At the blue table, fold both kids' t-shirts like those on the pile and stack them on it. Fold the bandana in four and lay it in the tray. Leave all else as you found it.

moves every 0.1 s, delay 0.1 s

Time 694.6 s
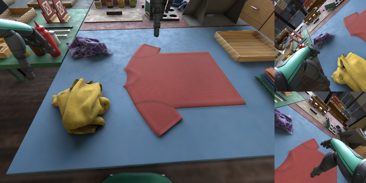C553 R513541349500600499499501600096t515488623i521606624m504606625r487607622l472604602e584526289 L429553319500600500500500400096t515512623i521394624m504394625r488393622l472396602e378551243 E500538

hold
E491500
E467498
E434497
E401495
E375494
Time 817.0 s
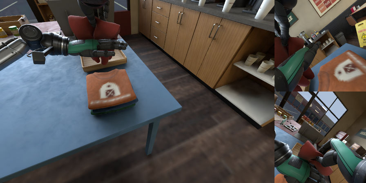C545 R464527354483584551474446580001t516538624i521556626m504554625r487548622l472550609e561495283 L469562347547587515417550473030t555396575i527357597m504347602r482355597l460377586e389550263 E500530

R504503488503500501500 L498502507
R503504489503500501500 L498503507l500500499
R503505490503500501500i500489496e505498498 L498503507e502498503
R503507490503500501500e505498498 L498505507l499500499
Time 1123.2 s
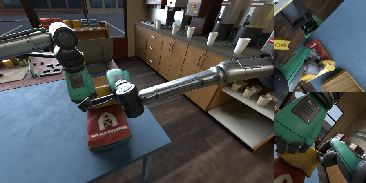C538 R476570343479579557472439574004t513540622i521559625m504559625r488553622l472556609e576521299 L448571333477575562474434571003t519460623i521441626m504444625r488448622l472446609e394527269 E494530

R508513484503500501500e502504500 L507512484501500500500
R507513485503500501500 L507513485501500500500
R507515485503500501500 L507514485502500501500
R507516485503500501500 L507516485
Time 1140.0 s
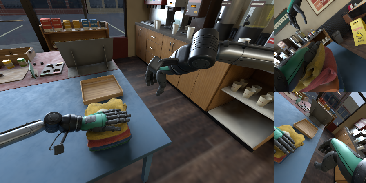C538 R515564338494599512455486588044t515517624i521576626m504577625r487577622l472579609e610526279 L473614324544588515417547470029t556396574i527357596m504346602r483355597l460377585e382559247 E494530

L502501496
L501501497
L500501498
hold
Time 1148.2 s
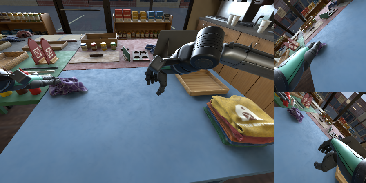C540 R516565334493599511455487588044t515517624i521577626m504577625r487577622l472579609e610538278 L413578329501600506499506400029t556396574i527357596m504346602r483355597l460377585e373540225 E494530

R500518499e497537509 L500518499e498524501
R500520500e496541510 L500520499e498525501
R500518500e494542511 L500517500e498524501
R500510499e493538512 L500509500501500500500e498521501
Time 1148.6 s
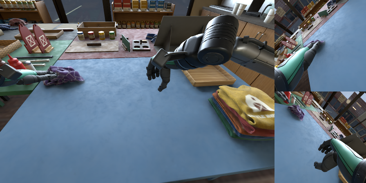C543 R516562328493599512455486588044t515517624i521577626m504577625r487577622l472579609e609542276 L413575323500600506499506400029t556396574i527357596m504346602r483355597l460377585e373538221 E494530

R500501498e493525509 L500500499e499512500
R500498498501500499500e496510504
Re498501500
hold
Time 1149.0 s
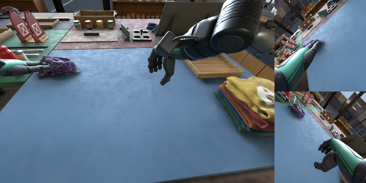C545 R517556324493599512455486588044t515517624i521577626m504577625r487577622l472579609e607546276 L414569319500600507499507400029t556396574i527357596m504346602r483355597l460377585e373536217 E494530

hold
Li500500501
Lt512509505i499505507m500503503r500501501
Lt523535522i497517517m500515513r501507507l501501502
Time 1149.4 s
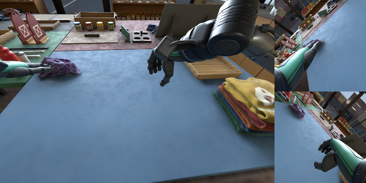C545 R517557325494599513455486588044t515517624i521577626m504577625r487577622l472579609e607547276 L414570320500600507499507400030t556396574i527356596m504346602r483355597l460377585e373537218 E494530

Lt513565540i495526521m500530519r502518515l503505507
Lt477587545i495532520m500532517r504528520l507511512
Lt442584530i497522512m500532511r504529516l509514513
Lt450552513i499512506l508513511
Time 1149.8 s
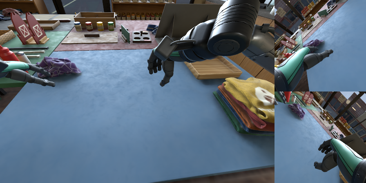C545 R517557325494599513455486588044t515517624i521577626m504577625r487577622l472579609e607547277 L414570320500600507499507400062t571455612i522382618m504374620r485372612l464382591e373537218 E494530

Lt471529499r501511504
Lt491512497
Lt493506498l501501501
L500500501t494498500i500504501m500504500r500504500l501501501
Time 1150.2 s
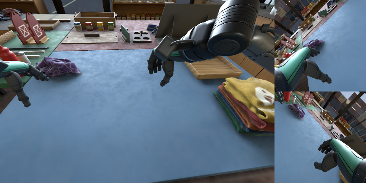C545 R517557325494599513455486588044t515517624i521577626m504577625r487577622l472579609e607547276 L414570320500600507499507400096t521510624i521394624m504393625r487393621l471397603e373537218 E494530

L502500507501498500500t496493502i500502501m500502500r500505500
L504500513501495500500t499487503i500505502m500503501r500506500l500503502
L506500519501493500500t500497501i500504501m499504500r500503500
L507500523501492500500t500498499i500506500r500505500l500503502
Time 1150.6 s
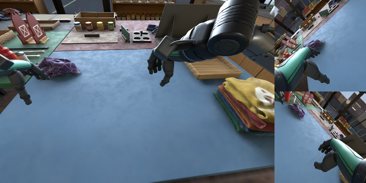C545 R517557325494599513455486588044t515517624i521577626m504577625r487577622l472579609e607547277 L415570324500600508504508400091t515503626i521398625m504396626r488399622l472399604e374542225 E494530

L508500526502491501500i500501499m500503499l500502501
L509500529502489501500i500502499m500504500r500505500l500504502
L509500531502488501500t499497500i500503500m500505500r500504500l500503501
L509501532502488501500t500495500i500505500m500505500r500505500l500503501
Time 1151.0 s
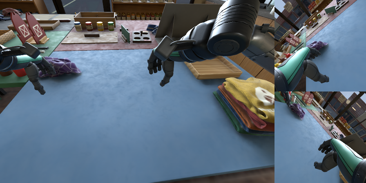C545 R517557325494599513455486588044t515517624i521577626m504577625r487577622l472579609e607547277 L418570334499600510516510402086t515503624i521402625m504400625r488403622l472403606e378549236 E494530

L509501532503488501500t500494500i500504500m500505500r500505500l500503501
L508501532503488501500i500503500m500505500r500505500l500503501
L507500531503488501500t500496500i500504500m500505500r500504500
L506500530502488501500t500495500i500504500m500505500r500505500l500502500
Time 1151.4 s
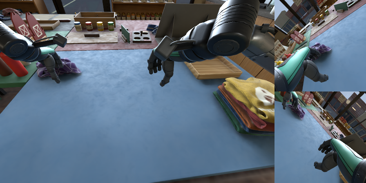C545 R517557325494599513455486588044t515517624i521577626m504577625r487577622l472579609e607547276 L421570348496599512533512406074t515497624i521408626m504407625r488409622l473411609e387554251 E494530

L504501527502489501500i500504500m500505500
L502501524502489501500t500496500i500504500m500505500r500504500l499501499
L500502522502490501500t500497500i500504500m500505500l499499499
L499503521502490501500t500496500i500504500m500505500r500504500l499498499
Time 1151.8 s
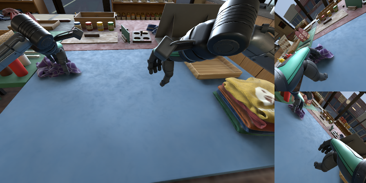C545 R517557325494599513455486588044t515517624i521577626m504577625r487577622l472579609e607547276 L423571360493599513548515413064t515492624i521413626m504413625r488414622l474416611e396555262 E494530

L499506520502489501500i500504500l499497498
L499508520502489501500t500496500i500501500m500501500r500504500l499500498
L499510520502489501500t500489499i500505499m500503499
L499511520501490502500t500497500i500505500m500504500r500503500l499497498
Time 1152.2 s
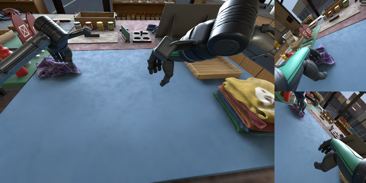C545 R517557325494599513455486588044t515517624i521577626m504577625r487577622l472579609e607547276 L422573369490599514560517422056t515488624i521417626m504418625r488418622l473417611e404555269 E494530

L499511518501490502500t500496500i500503500m500502500l500501499
L499510516502491501500t500492499i500505500m500504500r500502500l500503500
L499510514501492501500t500499500i500501500m500501500
L499510512501493501500t500495500i500504500m500502500r500502500l500502500
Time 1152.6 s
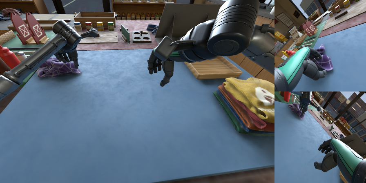C545 R517557325494599513455486588044t515517624i521577626m504577625r487577622l472579609e607547276 L422577376486598513571519432045t515481624i521422625m504421625r488421622l473419609e413554275 E494530

L500507509501494501500t500505501i500499500r500501500
L500505506501496500500i500499500
L500502503i500499500
hold
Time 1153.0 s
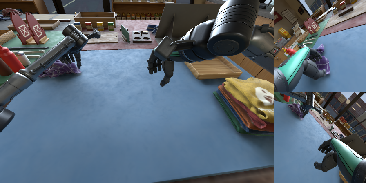C545 R517557325494599513455486588044t515517624i521577626m504577625r487577622l472579609e607547276 L421581381484598513576520439043t515481625i521423625m504423625r488422622l473421609e419553279 E494530

hold
L500504499499499500500
L499508499499499499500
L499512498498499497500
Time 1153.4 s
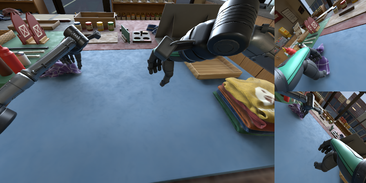C545 R517557325494599513455486588044t515517624i521577626m504577625r487577622l472579609e607547276 L421582381484598512577520439045t515483625i521423625m504423625r488422622l473421609e420553279 E494530

L498514497497499496500
L499514497497499496500
L499513498498498497500e500501500
L499512498498498497500
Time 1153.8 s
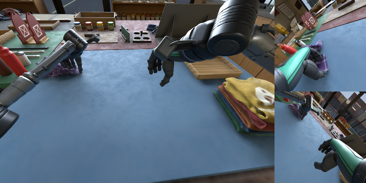C545 R517557325494599512455486588044t515517624i521577626m504577625r487577622l472579609e607547276 L421588380489599508579514440045t515483625i521423625m504423625r488422622l473421609e420555279 E494530

L499508499498499498500
L499507499
Lt499502500
R500500501
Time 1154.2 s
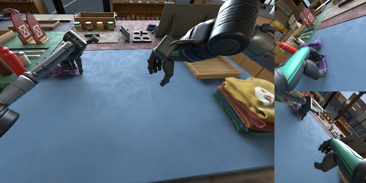C545 R517557325494599513455486588044t515517624i521577626m504577625r487577622l472579609e607547277 L421589379492599507580510441043t516481624i521423625m504423625r488422622l473421609e420554279 E494530

Lt499503500
Lt499500500i500503500m500502500r500503500l500503500
L498505500t499497500i500502500m500501500r500506500l500506500
L498503500t500490499i500505500m500502500
Lt501483497i500508499m500504499r500504500
L497503501t501482497l500502500
